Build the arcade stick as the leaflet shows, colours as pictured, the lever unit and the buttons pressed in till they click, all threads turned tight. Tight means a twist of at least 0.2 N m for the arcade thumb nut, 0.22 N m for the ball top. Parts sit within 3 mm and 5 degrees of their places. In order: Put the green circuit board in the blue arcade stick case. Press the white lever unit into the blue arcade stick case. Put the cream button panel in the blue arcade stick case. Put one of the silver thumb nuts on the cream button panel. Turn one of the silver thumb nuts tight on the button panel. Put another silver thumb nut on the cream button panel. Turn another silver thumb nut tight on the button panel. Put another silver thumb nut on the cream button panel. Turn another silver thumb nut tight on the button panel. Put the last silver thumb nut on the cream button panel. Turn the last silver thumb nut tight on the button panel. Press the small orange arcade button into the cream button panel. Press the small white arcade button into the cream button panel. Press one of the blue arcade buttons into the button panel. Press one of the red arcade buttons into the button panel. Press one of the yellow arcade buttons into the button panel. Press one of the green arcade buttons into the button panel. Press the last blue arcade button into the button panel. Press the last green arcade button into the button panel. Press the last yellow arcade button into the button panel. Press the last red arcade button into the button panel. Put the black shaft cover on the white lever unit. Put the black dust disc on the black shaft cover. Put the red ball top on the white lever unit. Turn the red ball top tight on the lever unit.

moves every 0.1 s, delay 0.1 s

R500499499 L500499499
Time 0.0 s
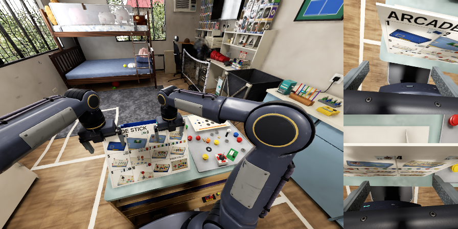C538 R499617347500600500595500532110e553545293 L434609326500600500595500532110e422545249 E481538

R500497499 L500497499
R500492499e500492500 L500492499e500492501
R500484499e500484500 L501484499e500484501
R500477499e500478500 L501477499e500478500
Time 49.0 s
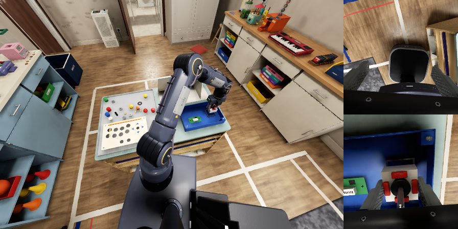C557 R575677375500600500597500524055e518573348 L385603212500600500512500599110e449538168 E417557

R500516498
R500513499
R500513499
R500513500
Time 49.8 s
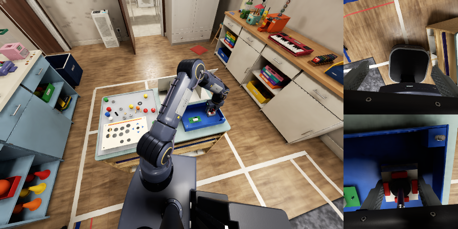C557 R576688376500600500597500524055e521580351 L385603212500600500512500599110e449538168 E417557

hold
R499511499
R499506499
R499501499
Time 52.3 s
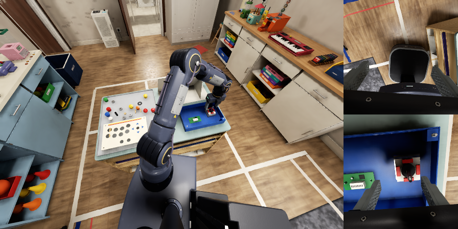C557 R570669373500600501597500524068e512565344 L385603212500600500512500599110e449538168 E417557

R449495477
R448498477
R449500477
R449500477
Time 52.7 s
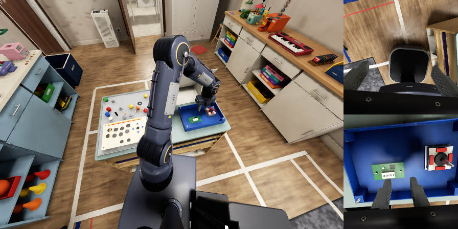C557 R550665364500600501597499524032e500553336 L385603212500600500512500599110e449538168 E417557

R449499477
R449499477
R449500478
R448500478
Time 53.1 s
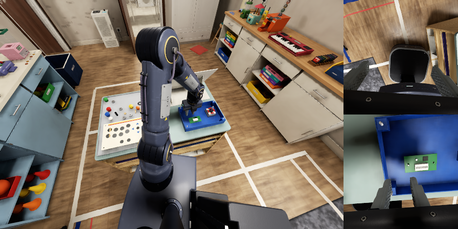C557 R529665355501600501597499524032e492544325 L385603212500600500512500599110e449538168 E417557

R448500479
R447500480
R448501482499501501500
R446502483
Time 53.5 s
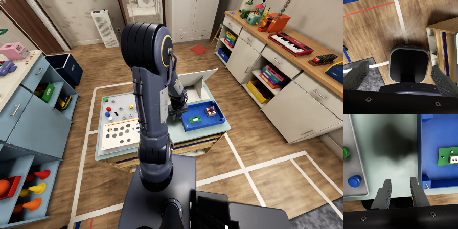C557 R507666347501600501597499524032e489538313 L385603212500600500512500599110e449538168 E417557

R446502484
R445502485
R445503487
R446504488
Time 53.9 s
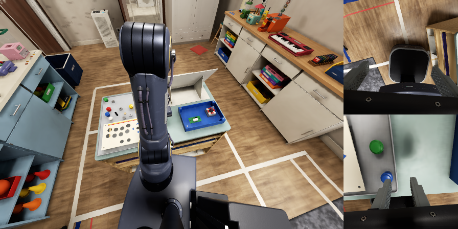C557 R484667340500600500597500524032e490537308 L385603212500600500512500599110e449538168 E417557

R445504490
R445504490
R444504491
R445505491
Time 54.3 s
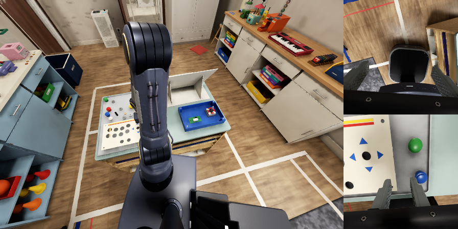C557 R461668336500600500597500524032e488539315 L385603212500600500512500599110e449538168 E417557

R445505492e479516531
R445505491
R445504491
R445504491
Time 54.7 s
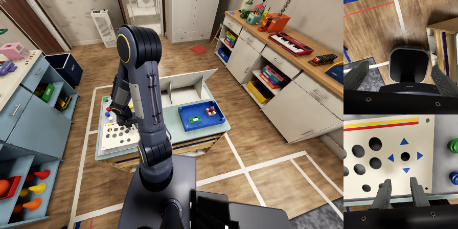C557 R438670332500600500597500524032e480545327 L385603212500600500512500599110e449538168 E417557

R448504492
R454503492
R467502494
R479501496e486510506
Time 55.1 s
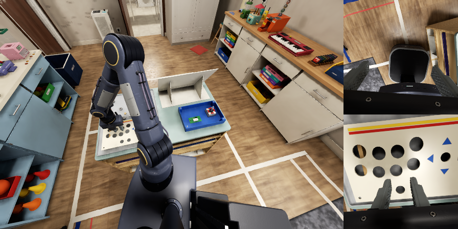C557 R417672329500600500597500524032e466553334 L385603212500600500512500599110e450538168 E417557

R491500499
hold
hold
R501499499
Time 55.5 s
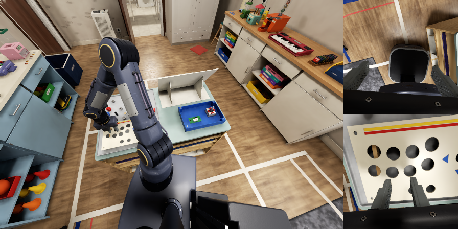C557 R411673328500600500597500523032e462555336 L385603212500600500512500599110e450538168 E417557

R501500499
R501504499
R501509499
R501518499
R501525499
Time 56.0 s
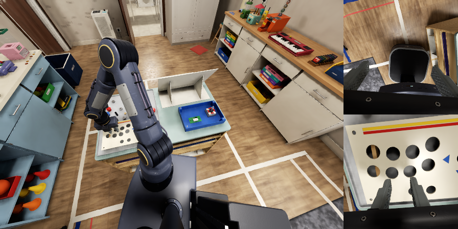C557 R411675328500600500597500523032e461556336 L385603212500600500512500599110e450538168 E417557

R501527500
R501524500
R501517499
R501512499501500500468
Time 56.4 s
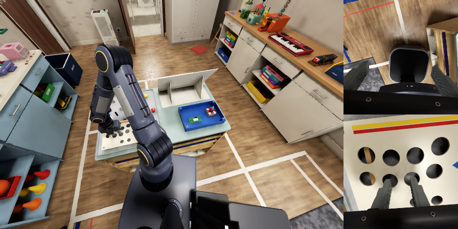C557 R411685328500600500597500523032e454562339 L385603212500600500512500599110e450538168 E417557

R500506499
R501503500
R501500500
hold
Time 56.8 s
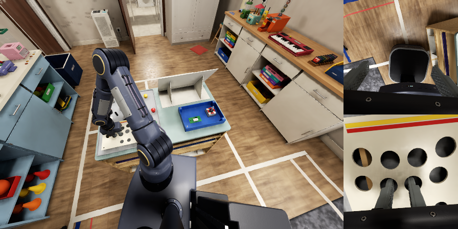C557 R411689328500600501597500524017e451564339 L385603212500600500512500599110e450538168 E417557

hold
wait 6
R501494499
R502487499
R504477500e519488499
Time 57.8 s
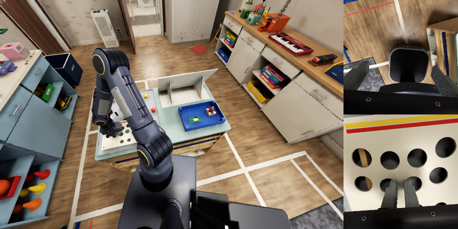C557 R411688328500600500597500523011e451563339 L385603212500600500512500599110e450538168 E417557

R508468501e526483496
R516465504e532478491
R525469506
R535478508
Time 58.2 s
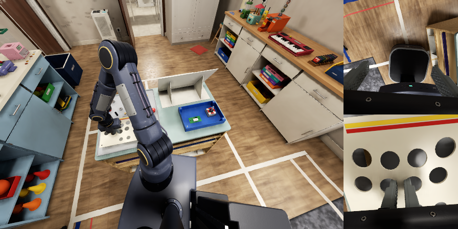C557 R414677329500600500597500523011e462556337 L385603212500600500512500599110e450538168 E417557

R543486510
R547493511
R546496511500500499500
R547497511
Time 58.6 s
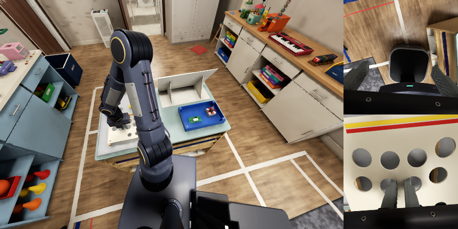C557 R430671333499600500597501524011e476548330 L385603212500600500512500599110e449538168 E417557

R547497512
R549497512
R547497511
R548496511
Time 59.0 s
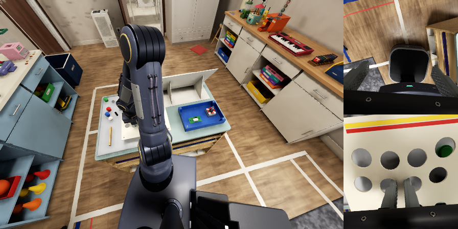C557 R450670338499600500597501524011e485543323 L385603212500600500512500599110e449538168 E417557

R548496512
R548496511
R548496511
R548496512
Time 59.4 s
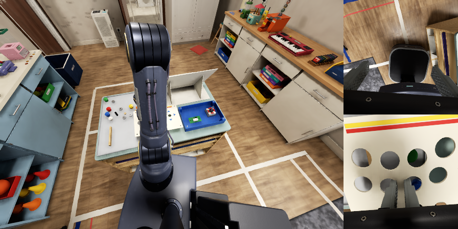C557 R469669343499600500597501523011e489540316 L385603212500600500512500599110e449538168 E417557

R548497512
R547497511
R548497511500499499500
R548496512
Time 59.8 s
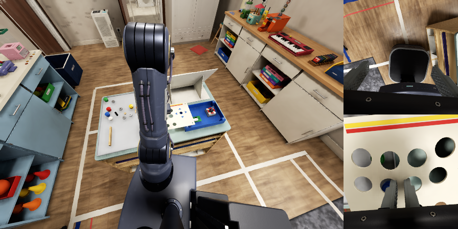C557 R488669348499600500597501523011e489539314 L385603212500600500512500599110e449538168 E417557

R548497511
R548497511
R548497511
R547497511e513508514
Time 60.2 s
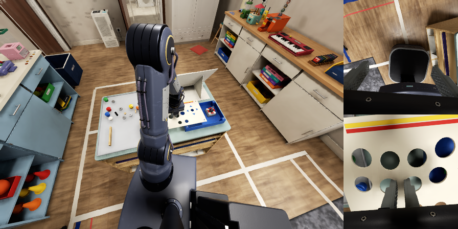C557 R508668353499600500597501524011e490541319 L385603212500600500512500599110e449538168 E417557

R548497511
R548497511
R546497511
R543497510e511512517
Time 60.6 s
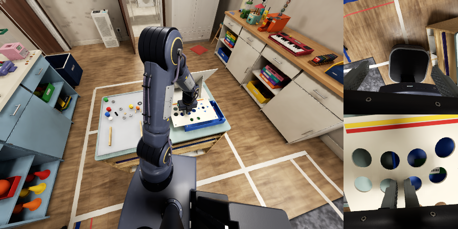C557 R527667357499600500597501524011e496544325 L385603212500600500512500599110e449538168 E417557

R536497508e508512516
R526498506e505509512
R517498503e503506507
R508498502
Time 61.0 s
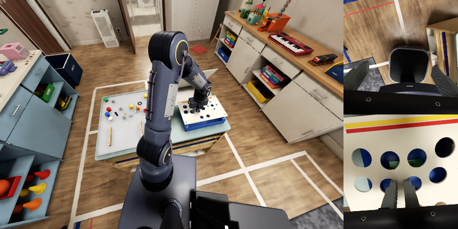C557 R542667361499600500597501524011e500549331 L385603212500600500512500599110e449538168 E417557

hold
R500499499
hold
hold
hold
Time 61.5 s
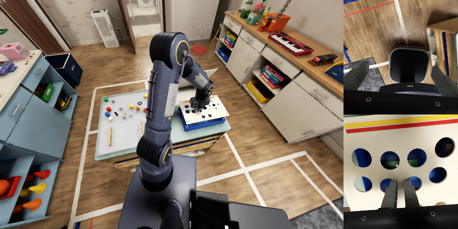C557 R544666362500600500597500524011e500550332 L385603212500600500512500599110e449538168 E417557

hold
R500499499
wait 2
R500504500
R500510500
R500516501
R500518500
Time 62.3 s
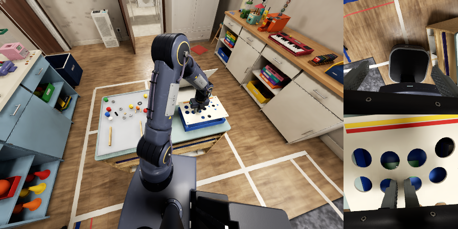C557 R544670362500600500597500524011e501551333 L385603212500600500512500599110e449538168 E417557

R501517499
R501513498501500499500
R500507499
hold
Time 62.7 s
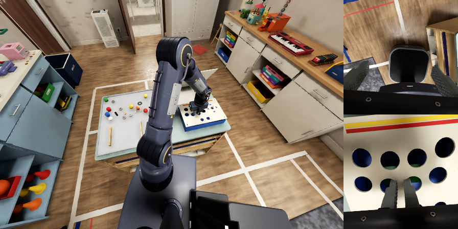C557 R544676362500600500597500524011e504555337 L385603212500600500512500599110e449538168 E417557

hold
hold
hold
R502498500
R502499500
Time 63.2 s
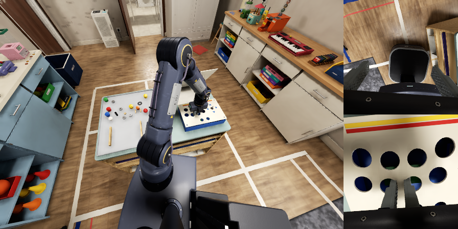C557 R543677362500600500597500524011e504555337 L385603212500600500512500599110e449538168 E417557

R502501500
R501503499
R501504499
R500505499
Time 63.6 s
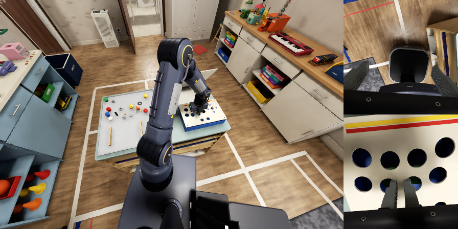C557 R544678362500600500597500524011e505556338 L385603212500600500512500599110e449538168 E417557

R500505499
R500504499
R501504499
R501504499
